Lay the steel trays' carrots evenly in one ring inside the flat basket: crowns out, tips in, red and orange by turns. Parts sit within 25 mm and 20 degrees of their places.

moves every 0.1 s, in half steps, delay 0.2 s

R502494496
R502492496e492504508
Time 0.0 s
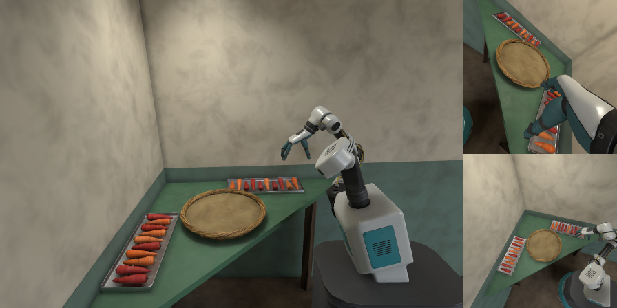C520 R568612534500600500400500506096t515488623i521606624m504606625r487607622l472604602e645619557

R502486496e492498508
R504476496e489492511
R504468494e485486517
R504462494500500502500e479482523
R502456494e479474523
R502448496e493458514
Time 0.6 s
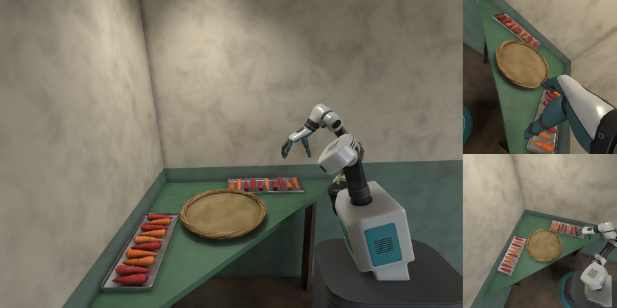C520 R569607534500600500400500506096t515488623i521606624m504606625r487607622l472604602e644615558

R502442494e518436495
R502442494e522432491
R502444494e514440497
R498450494e495456512
R496452496e489462517
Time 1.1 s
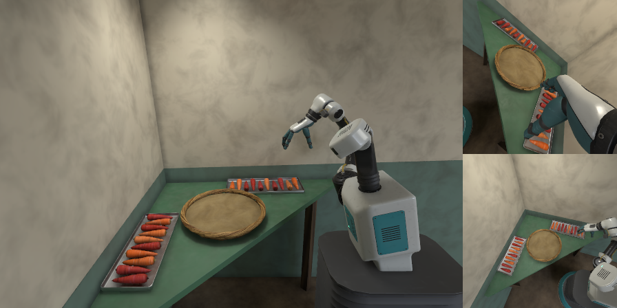C520 R569596534500600500400500506096t515488623i521606624m504606625r487607622l472604602e649600557

R498452496502500500500e495458512
R498450494e504450504
R498448494e504450504
R498446494e504450504
R498450496e491462514
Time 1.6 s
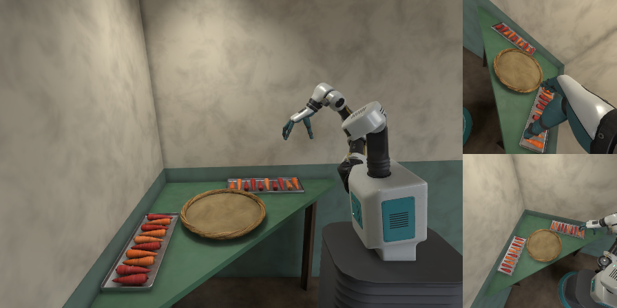C520 R569584534499600500400499506096t515488623i521606624m504606625r487607622l472604602e651586558

R498450496e493460512
R498450496e500454506
R498450496e500454506
R498452494e489466513
R496452494e496460508
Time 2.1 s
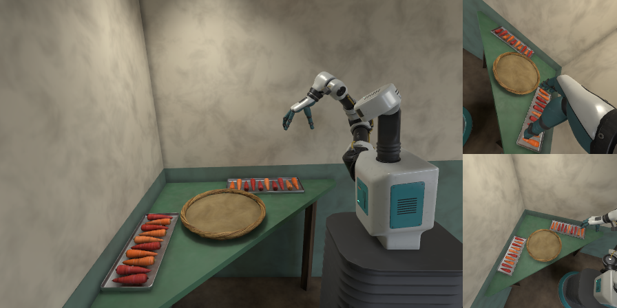C520 R569573534499600500400499506096t515488623i521606624m504606625r487607622l472604602e652572558

R496450496e498458508
R496448496500500500500e502452504
R496450494e496458508
R496450496e502452502
R496452496e500454504
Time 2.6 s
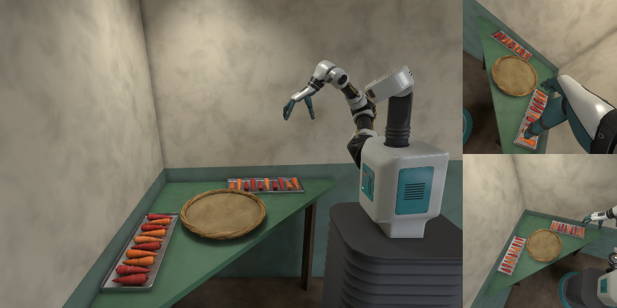C520 R569561534499600500400499506096t515488623i521606624m504606625r487607622l472604602e653559558

R496452496e508448496
R496452494e506450498
R496454494e496462506
R494454496e493464510
R494454496e498456504
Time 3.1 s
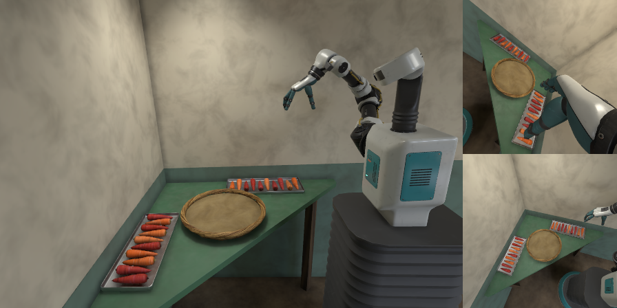C520 R569549533499600500400499506096t515488623i521606624m504606625r487607622l472604602e656545557

R494452496e502454500
R496454496e496460506
R496456496e491468510
R494460496e489470511
R494458496500500498500e494466508
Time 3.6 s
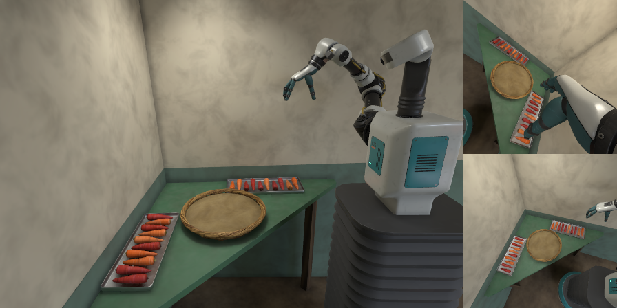C520 R569540534499600500400499506096t515488623i521606624m504606625r487607622l472604602e658533556

R494454496e494460506
R494450494e494460508
R494454494e481476517
R494460494e464498532
R494468496e456514536
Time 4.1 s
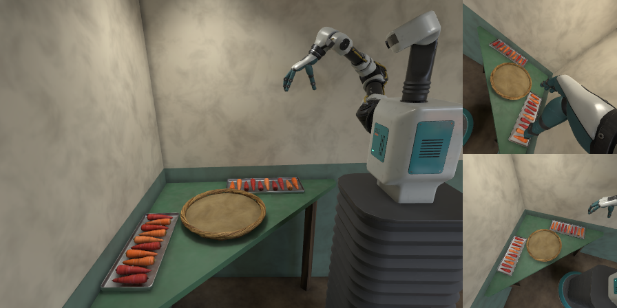C520 R569529534500600500400500506096t515488623i521606624m504606625r487607622l472604602e657521557

R494476498e471506522
R494484496e490498507
hold
hold
hold
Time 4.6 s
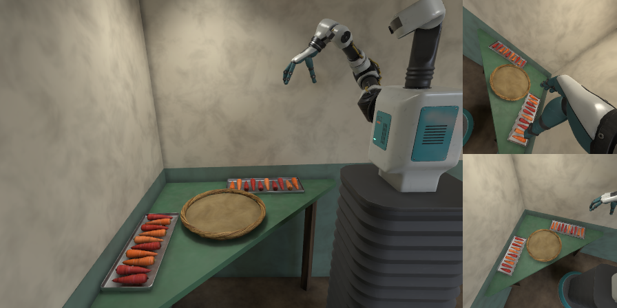C520 R568524534500600500400500506096t515488623i521606624m504606625r487607622l472604602e653521561

hold
hold
hold
Ri499500500m500491500r500498500
Ri497500500m500470494r500475500l501490505
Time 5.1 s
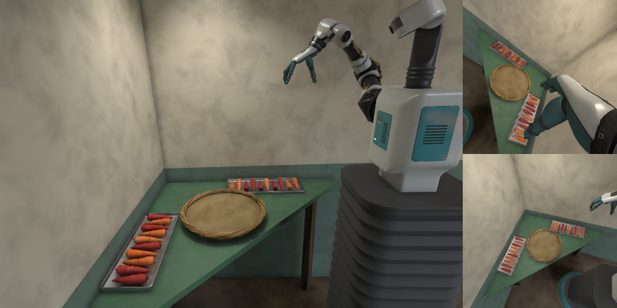C520 R569524534500600500400500506096t515488623i521606624m504606625r487607622l472604602e653521561

Ri495500500m501447474r501445484l504460505
Ri495500500m502449453r502441459l507438484
Rm502470457r502461446l506448457
Rr502487462l503475456
Rl500497475
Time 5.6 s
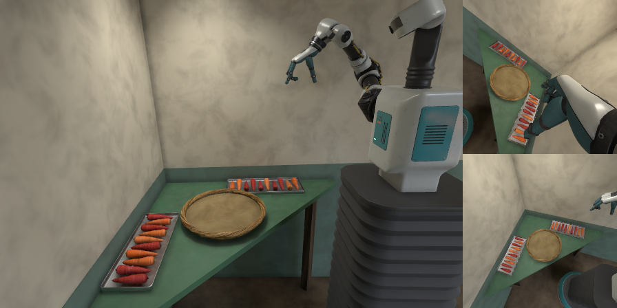C520 R569524534500600500400500506074t515488623i516605624m505547590r489545594l477551599e653521561

Rm500499498r500500495l500500493
Rr500500498l501500498
Rl501500498
Rl501500498
Rl500500498
hold
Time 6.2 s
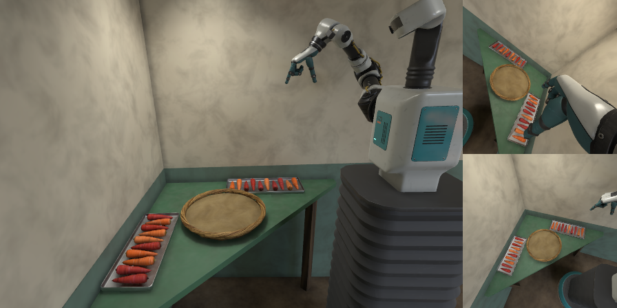C520 R569524534500600500400500506072t515488623i515605624m506543575r490540566l479538561e653521560

hold
Rl500501499
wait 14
R492496498
R482500503502496498500
R470508508504490496500
R457518516508486494500
R447530523510484493500
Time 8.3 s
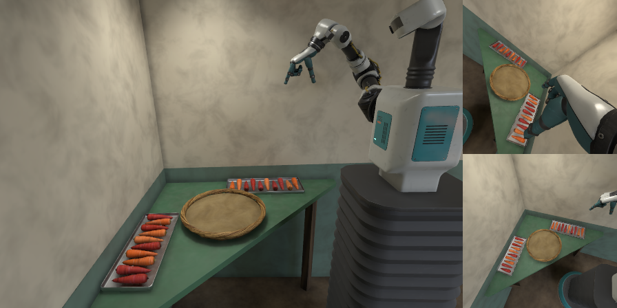C520 R566525535501600502400501503072t515488623i515605624m506543575r490540566l479539560e650521561

R436544531511482491500
R430558534511480491500
R426572536511478489500e419568522
R426590538511476487500e427564514
R432608538511476483500e433576508
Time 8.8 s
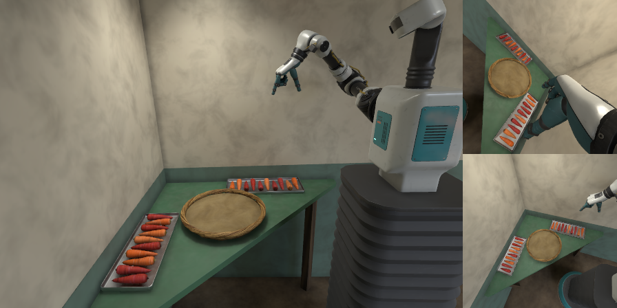C520 R552539544508599510401510486072t515488623i515605624m506543575r490540566l479539560e633533567

R440620535511478483500e436592503
R450630531509480480500e448598495
R462640528507480480500e457596488
R477642523507480478500e471596484
R489636517505482480500
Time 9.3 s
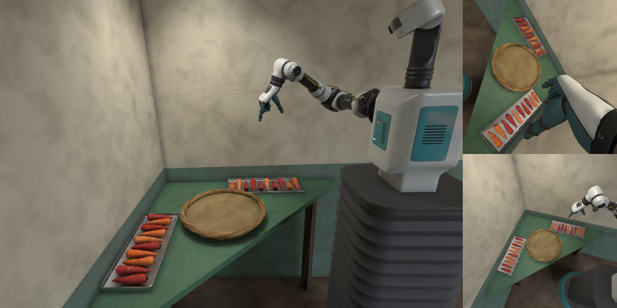C520 R538571554522595520409527469072t515488623i515605624m506543575r490540566l479539560e617556567

R501624512505486480500
R510608507505488482500
R514588501503490486500
R512564499501492490500
R510540499500496492500
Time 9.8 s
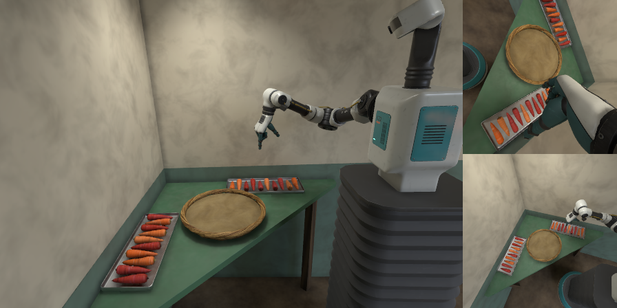C520 R539602558534590527419543459072t515488623i515605624m506543575r490540566l479539560e615576562

R504516498
hold
hold
hold
hold
hold
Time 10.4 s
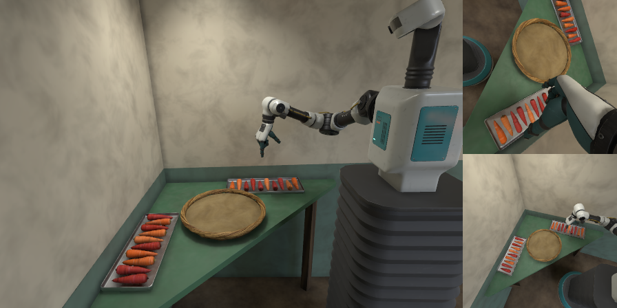C520 R541608558537589527422546458072t515488623i515605624m506543575r490540566l479539560e615580560

R500494496
R500492494
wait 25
R498504500t500505502i500490502
R496512506500502502500t500512502i500483502
R491528514498506504500t500511501i500484501
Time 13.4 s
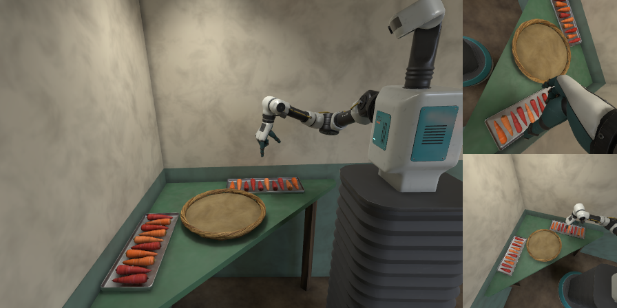C520 R540607558537589527422546458070t515489623i515603624m506543575r490540566l479539560e615580560

R491542522498508506500t500512500i500489500
R491554526496508508500t500509500i500489500
R490562532496508508500t500511500i500488500
R490564532495510510500t500511500i500489500
R490566530497512512500t500510500i500495500
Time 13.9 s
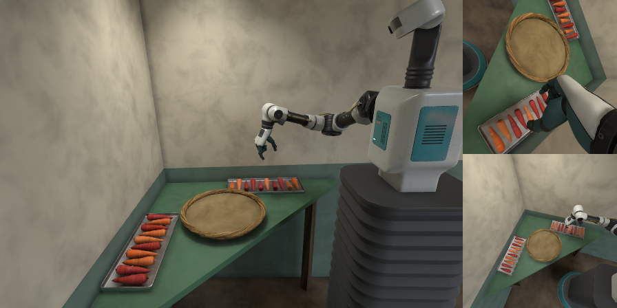C520 R538619564534591522417541462040t515506625i515580626m506543575r490540566l479539560e618582560

R490566532497516516500t500510500i500494500
R490566530495518516500t500509500i500496500
R490566532495520518500t500508499i501487498m500500499r500500499l500500499
R488566531495522518500t500502500i500499500m500501500r500501500l501500500
R490566532495524520500t501512497i501489497m500500499r500500499l500500499
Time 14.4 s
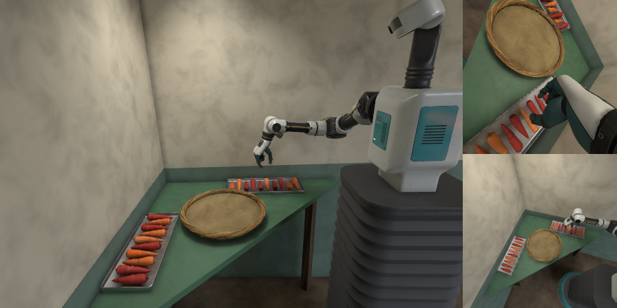C520 R535637572525596514408528472020t515521625i516570625m506543574r490540566l479539560e623585558

R490564532493524522500t499500500i499505501m500500501r500500501l500500501
R490566532493524522500
R490564532493524522500t499495501
R492558530495522520500
R495550526497520518500
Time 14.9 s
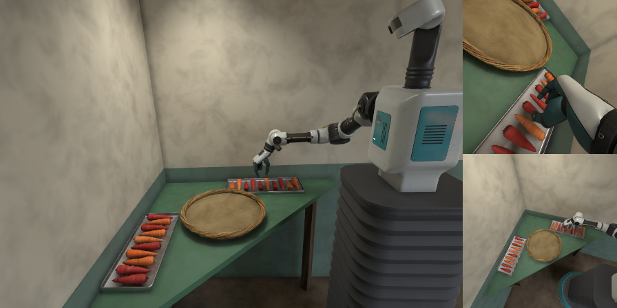C520 R532655581510599503401510492019t515523624i515570626m506543575r490540566l478539560e625593554

R495534518497514514500l500500499
R498520508498508508500
R498506502500504504500
R500500498
hold
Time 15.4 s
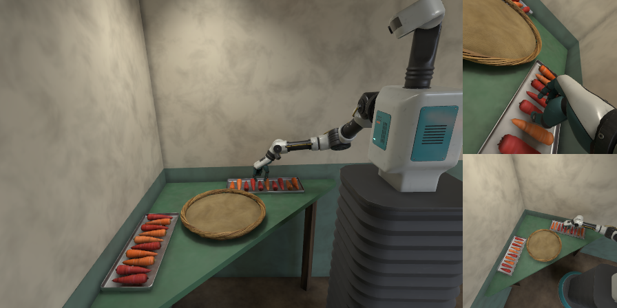C520 R530664585500600500400500503019t515523624i515571626m506543575r490540566l478539559e624597550

hold
R500512494
R501530490
R499542490
R498540494
R500532494
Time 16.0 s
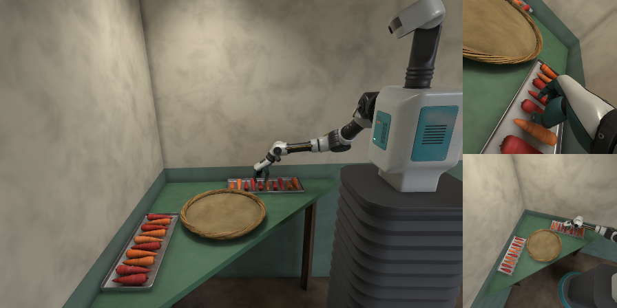C520 R530669584500600500400500503020t515523624i515571626m506543575r490540566l478539559e622600547

R500520496t500505500i500494499
R502510498
Ri500495500
Ri500497499m500500499r500500499
R500498498t501510497i501489497m500500497r500500497l501500498
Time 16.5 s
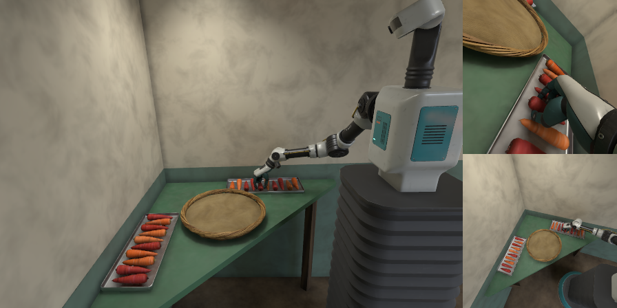C520 R530675584500600500400500503016t515525624i515568625m506543575r490540566l478539559e620603545

Rt502518495i503482494
Rt502520494i503482494m500500497r500500497l501501497
Ri503481494m500500497r500500497
R500490496m500500497r500500497l500500498
R500478498m500500497r500500497l500500498
